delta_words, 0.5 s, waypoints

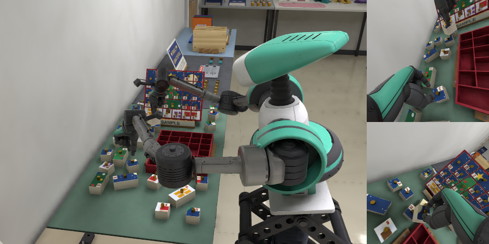R -134 707 1438, -5 99 -11, -25 10 96, 1, tips 15 36 123, 16 60 125, 7 44 67, -10 42 60, -21 41 54. L -205 734 1169, 0 100 0, 51 0 -86, 10, tips 15 -29 124, 15 -64 125, 7 -44 75, -10 -40 66, -22 -39 59. Base. Camera 826, 0 46 89, 100 0 0

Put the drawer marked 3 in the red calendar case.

R right 70 near 60 tipnear 3 cw 30 tipleft 1 close 1t500502499i500499500m500500500r500499501l500500500 L tipaway 0 close 1t500500500i501501500m500500500r500500500l500499499 B500499500
